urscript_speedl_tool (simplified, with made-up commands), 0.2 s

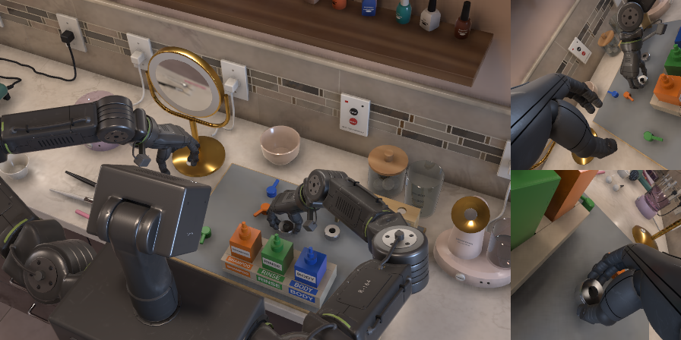R -12 1304 980, 1 100 0, -89 0 45, 31, tips 13 16 104, 20 60 105, 5 60 105, -8 34 56, -18 33 50. L -219 1062 962, 0 100 0, -84 0 -54, 44, tips 13 -11 105, 20 -67 106, 5 -67 105, -8 -34 56, -18 -33 49. Base. Camera 2192, -5 75 66, 100 6 0

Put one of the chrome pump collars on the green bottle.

right: speedl(in_tool([0.000, 0.000, 0.000, 0.00, 0.00, 0.00]), a=5)
right: rq_move(156)
right: set_thumb([0.000, -0.021, 0.000])
right: set_index([0.000, -0.006, 0.000])
right: set_middle([-0.005, 0.019, 0.001])
right: set_ring([0.000, 0.000, 0.000])
right: set_little([0.000, 0.000, 0.000])
left: speedl(in_tool([0.000, 0.000, 0.000, 0.00, 0.00, 0.00]), a=5)
left: rq_move(115)
left: set_thumb([0.000, 0.000, 0.000])
left: set_index([0.000, 0.000, 0.000])
left: set_middle([0.000, 0.000, 0.000])
left: set_ring([0.000, 0.000, 0.000])
left: set_little([0.000, 0.000, 0.000])
set_base([0.000, 0.000, 0.00])
